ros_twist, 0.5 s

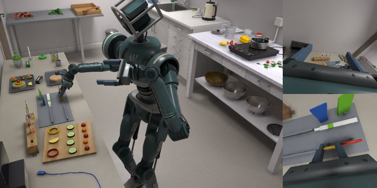R 337 -532 861, 52 -15 -84, -29 -96 0, 37. L 387 197 1331, 67 -74 -7, -69 -65 32, 110. Base. Camera 870 1055 1804, -54 -67 -51, -78 63 0

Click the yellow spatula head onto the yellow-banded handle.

right_twist: {linear: {x: 0.010, y: -0.002, z: -0.023}, angular: {x: 0.00, y: 0.00, z: 0.00}}
right_gripper: {position: 0.037}
left_twist: {linear: {x: 0.000, y: 0.000, z: 0.000}, angular: {x: 0.00, y: 0.00, z: 0.00}}
left_gripper: {position: 0.110}
cmd_vel: {linear: {x: 0.000, y: 0.000}, angular: {z: 0.000}}
